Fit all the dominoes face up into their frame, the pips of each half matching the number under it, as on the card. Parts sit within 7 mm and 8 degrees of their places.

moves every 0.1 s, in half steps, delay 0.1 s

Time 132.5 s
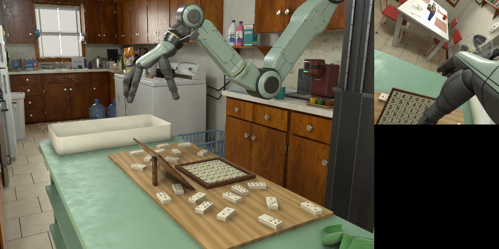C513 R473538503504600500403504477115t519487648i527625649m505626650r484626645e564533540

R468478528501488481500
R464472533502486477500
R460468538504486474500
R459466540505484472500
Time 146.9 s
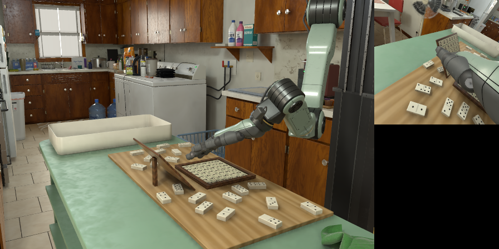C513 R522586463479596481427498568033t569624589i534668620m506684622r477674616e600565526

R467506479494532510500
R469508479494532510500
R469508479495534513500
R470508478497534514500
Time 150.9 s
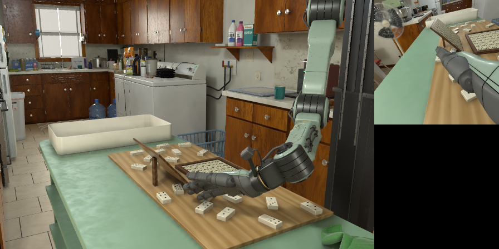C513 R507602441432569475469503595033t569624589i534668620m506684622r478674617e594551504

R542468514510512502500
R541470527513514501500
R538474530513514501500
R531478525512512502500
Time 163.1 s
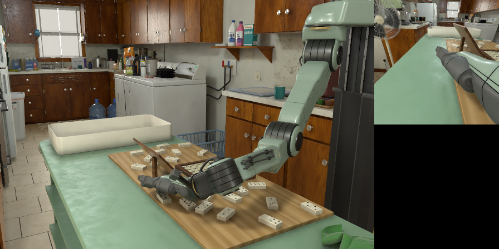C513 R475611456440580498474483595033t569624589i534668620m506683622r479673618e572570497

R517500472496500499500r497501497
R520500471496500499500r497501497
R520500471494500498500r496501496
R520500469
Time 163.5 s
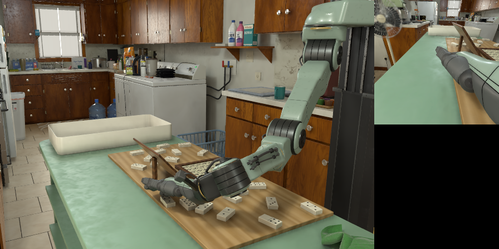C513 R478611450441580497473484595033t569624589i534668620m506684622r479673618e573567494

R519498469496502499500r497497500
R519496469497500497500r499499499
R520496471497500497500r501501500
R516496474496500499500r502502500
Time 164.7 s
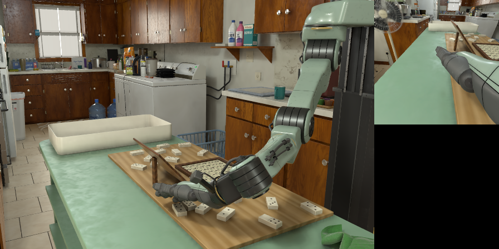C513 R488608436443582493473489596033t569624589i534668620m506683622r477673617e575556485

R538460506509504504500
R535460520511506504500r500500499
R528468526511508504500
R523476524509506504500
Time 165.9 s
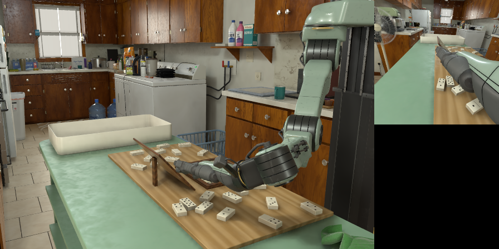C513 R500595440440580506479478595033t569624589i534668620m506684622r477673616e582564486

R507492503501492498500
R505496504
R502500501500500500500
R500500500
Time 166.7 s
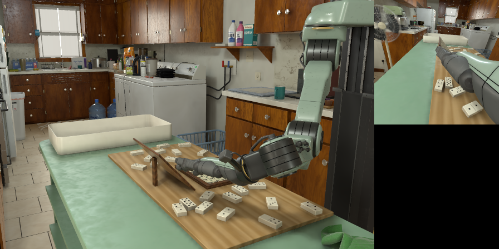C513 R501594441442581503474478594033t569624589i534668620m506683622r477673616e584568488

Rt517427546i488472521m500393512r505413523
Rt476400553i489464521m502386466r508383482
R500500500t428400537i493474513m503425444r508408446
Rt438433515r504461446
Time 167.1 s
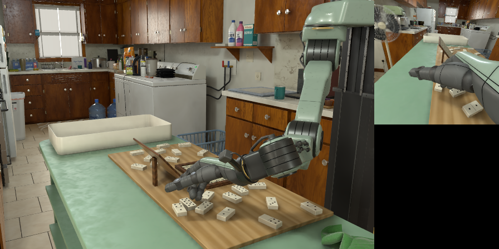C513 R501594441442581503474478594040t577538643i521632646m506563620r484565624e584568488

Rt464468500
Rt490487497m500499493r500499492
Rt492495498r500501494
Rr500501496
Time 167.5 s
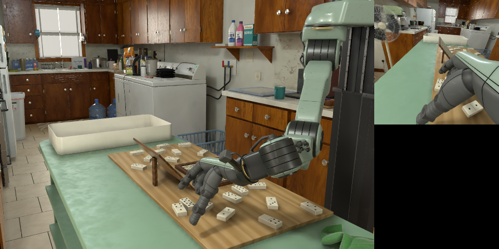C513 R501594441442581503474478594080t525489648i519625648m508552592r486547583e584568488

R500496500
R500486500e500488500
R500474500e500474500
R500462500e500464500
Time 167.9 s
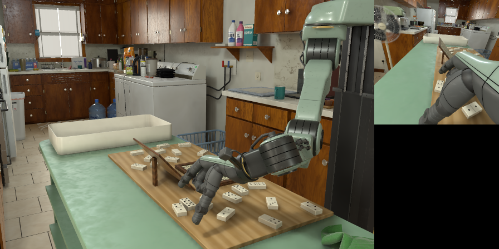C513 R501592441442581503474478594082t519487647i519625648m508552590r486548580e584567488

R499454502e500462500
R499452502e500460500
R500458500e500460500
R500462500e500462500
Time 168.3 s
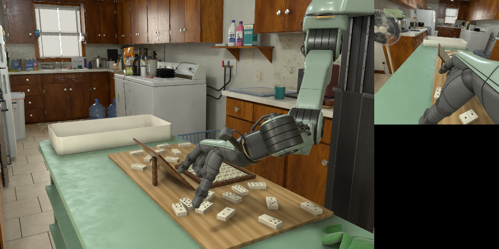C513 R501582441442581503474478594082t519487647i519625648m508552590r486548580e584558488

R500464500e500464500
R500466500e500464500
R500464500e500464500
R500464500e500464500
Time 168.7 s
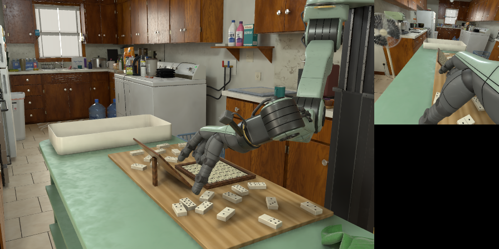C513 R501574441442581503474478594082t519487647i519625648m508552590r486548580e584550488

R502464501e500464500
R502464501e499464502
R500462500e500462500
R499462502e500462500
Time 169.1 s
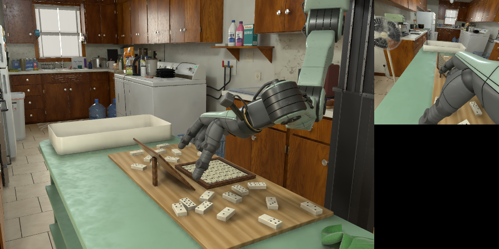C513 R501565441442581503474478594082t519487647i519625648m508552590r486548580e584542488

R499462502e499462502
R500464500e500462500
R500464500e500462500
R500464500e500462500
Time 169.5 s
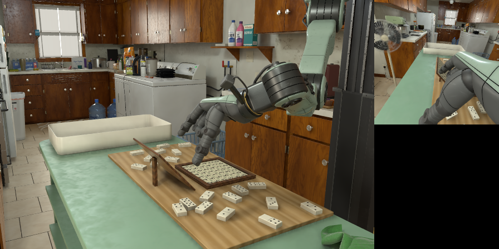C513 R501557441442581503474478594082t519487647i519625648m508552590r486548580e584533488

R500468500e499462502
R500480500e501470503
R500492500
hold
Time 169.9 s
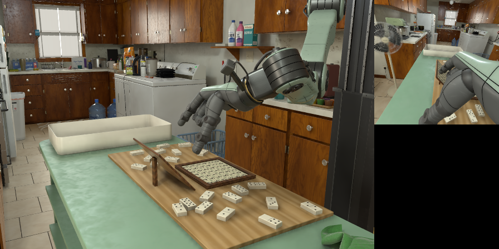C513 R501551441442581503474478594082t519487647i519625648m508552590r486548580e584525488

hold
hold
hold
hold
R502502505501494498500t500507501i500494501
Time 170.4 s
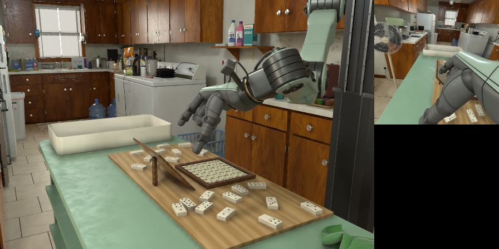C513 R501551441442581503474478594082t519487647i519625648m508552590r486548580e584525488

R505508510499488497500t500510501i500490501
R507512516500484496500t500512501i500488501
R510514519500480496500t500511500i500490500
R510520523500474494500t500511500i500490500
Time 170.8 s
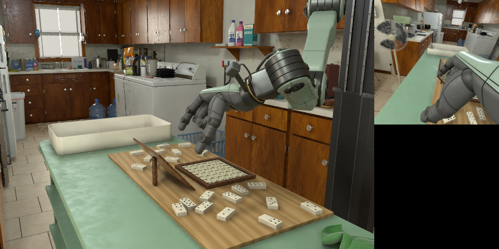C513 R503553443444583497464479591065t520498649i519613650m508552590r486548580e586532492

R513524527500470494500t500510500i500490499
R513524528500468494500t500510496i500489493
R514526529501466492500t501511489i501489488
R514528529503466493500t502510484i502490484
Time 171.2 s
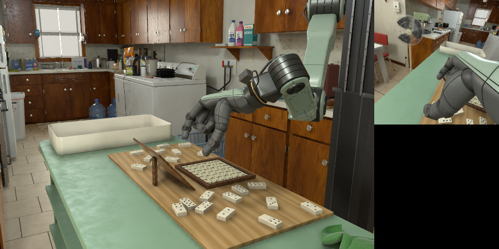C513 R506559448451586485443482580043t520512647i520598646m508552590r486548580e591545505

R514528529503466493500i502491488
R513528528503466493500t501506490i502491493
R513528528503466493500t500507495i501492498
R515528527503466493500t500509497i500498499
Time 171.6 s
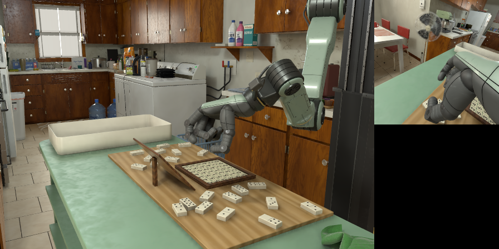C513 R509565454462589475422484561027t522522630i522585631m508552590r486548580e596556519

R514528529505468493500t500508499i500497500
R513528527505466493500t500498501i500498499m500500499r500500499
R513530527505466493500t500498500i500499500m500501500r500500499
R513532527505466493500t500501500i500499500r501500500
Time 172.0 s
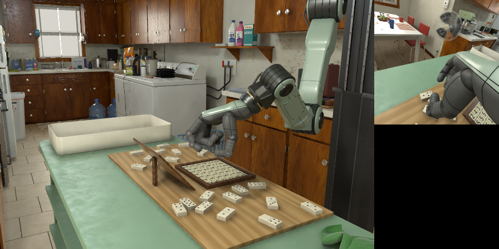C513 R513572460475592470408487538020t522528629i523582630m508552589r486548580e600562532

R513530527507466494500t500504499r500500501
R513530527506466496500t500501499i500498499r500500501
R515532527506466496500t501503499i501496499m500500497r500500497
R515532527507466494500t501500500i500500501m500499500r500500499
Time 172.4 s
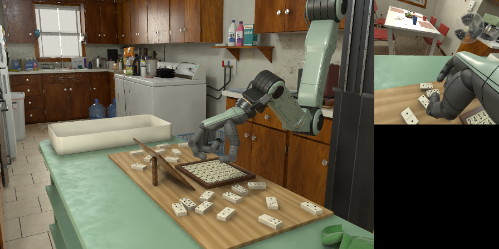C513 R517579466487594469401490512018t522530628i523581630m508553590r487548580e604566542

R516532525507466494500t500502500i500499500m500499500
R514532525506468496500i500502500m500500502r500500502
R513534527508468497500i500501500
R516534525508466497500
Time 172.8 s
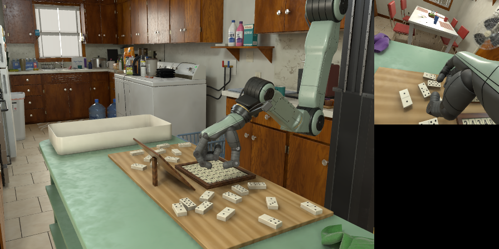C513 R520586472498596473401494485015t522532628i523580630m508552589r487548579e608568550

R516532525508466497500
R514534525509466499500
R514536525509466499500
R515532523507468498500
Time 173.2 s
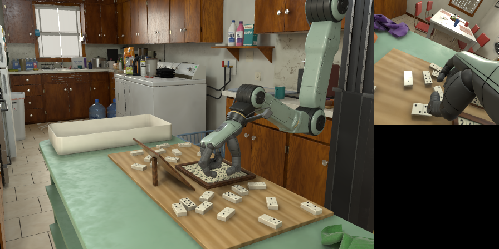C513 R524594478506598480409497459015t522532628i523581631m508553590r487548580e610569555

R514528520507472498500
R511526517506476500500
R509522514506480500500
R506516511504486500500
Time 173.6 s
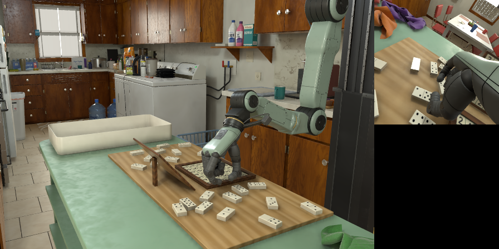C513 R527600482510599487419500441015t522532628i523581631m508553590r487548580e612569557

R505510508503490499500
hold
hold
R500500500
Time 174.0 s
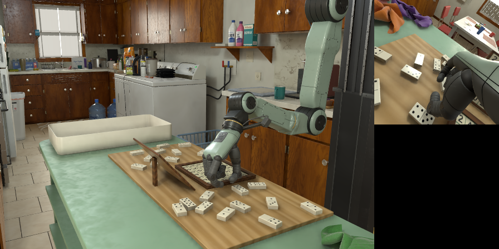C513 R528602484511599489423501436015t522532628i523581631m508553590r487548580e612569558

hold
R501500498
R501498486
R505496470501498503500
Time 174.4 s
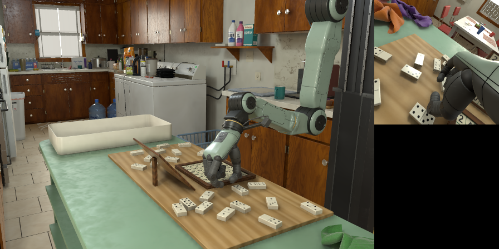C513 R528602483511599489423501436015t522532628i523581631m508553590r487548580e612569558

R508496456
R509500450500498500500
R507504455
R504506467
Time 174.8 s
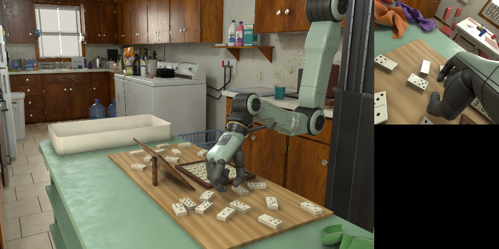C513 R530602474510599490424501435015t522532628i523581631m508553590r487548580e610569555

R504504484
hold
R500500500
hold
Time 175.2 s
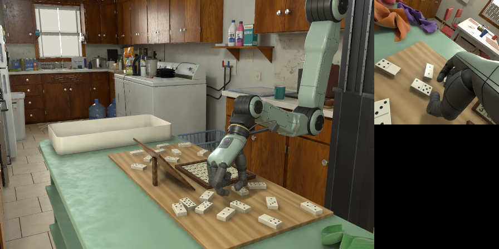C513 R531603470510599490424501435015t522532628i523581631m508553590r487548580e608568553

R503502497
R515514482
R529526469500502500500
R522522476
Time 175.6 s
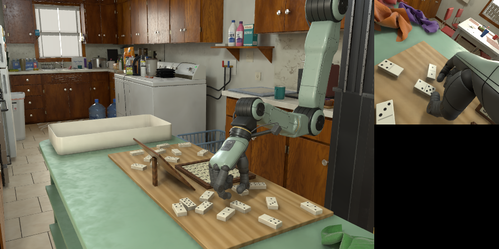C513 R533605468511599489424501435015t522532628i523581631m508553590r487548580e609568553

R507514492
R503512497498500499500
R504514495
R503510497
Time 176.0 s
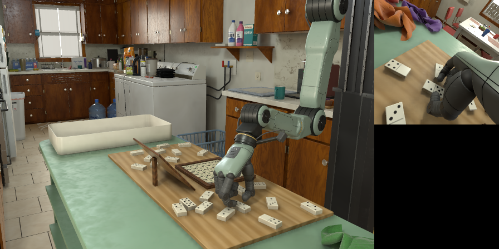C513 R535609465511599489423501436015t522532628i523581631m508553590r487548580e610568553

hold
hold
Rt500501500i500498500
Rt500504500i500495500
hold
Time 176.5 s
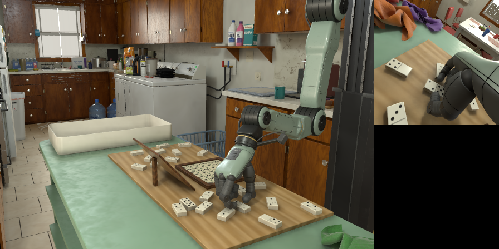C513 R536609465510599489423501436015t522532628i523581630m508553590r487548580e611568553

Rt500504500i500495500
Ri500495500
Rt500498500i500499500
Rt501500499i501497498m500500498r500500498
Rt501502498i501496497m500499496r500500496
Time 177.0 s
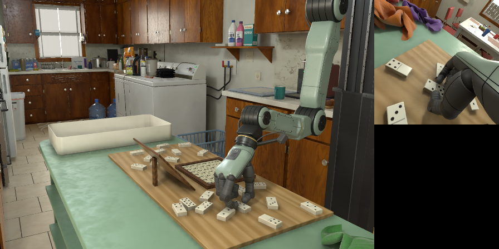C513 R535609465511599489423501436010t522535629i523576631m508553590r487548580e611568553

R500496500
R500484500t500504499i500495499m500500496r500500496
R499470502500502500500m500500496r500500497
R496462509500512500500m500500496r500500497
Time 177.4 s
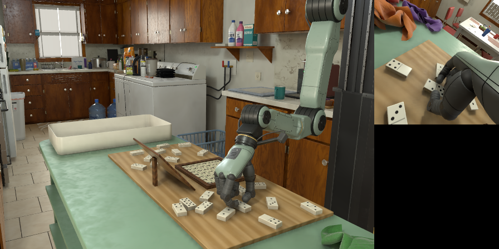C513 R536608465511599489423501436009t523535629i524576630m508552586r487548576e610568553

R495462519500520500500m500500496r500500497
R492470525500528500500
R491478529500532500500i501495497m500500496r500501497
R492486531500534500500
